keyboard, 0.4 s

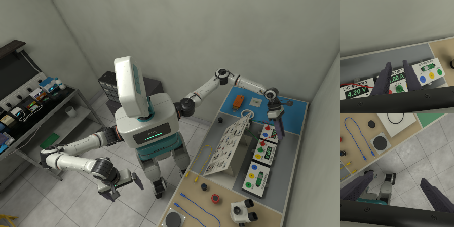R -355 851 297, 0 100 0, -95 0 -32, 128. L 474 1025 626, 17 78 -60, -63 -38 -68, 31. Base. Camera 1229, -13 74 65, 98 18 0

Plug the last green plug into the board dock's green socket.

L> d39 f38 w102 i2 q2 l16
